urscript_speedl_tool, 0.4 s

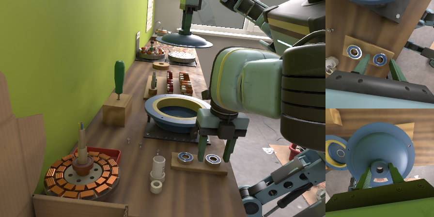R 99 114 991, 0 100 0, -11 1 99, 49. L 162 355 514, -1 100 1, 100 1 9, 56. Base. Camera 387, 4 42 91, 100 -9 0

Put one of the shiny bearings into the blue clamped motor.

speedl(in_tool([0.000, 0.000, 0.000, 0.00, 0.00, 0.00]), a=5) # right
rq_move(165) # right
speedl(in_tool([0.000, 0.001, 0.002, -0.02, -0.01, 0.00]), a=5) # left
rq_move(218) # left
set_base([0.000, 0.000, 0.000])
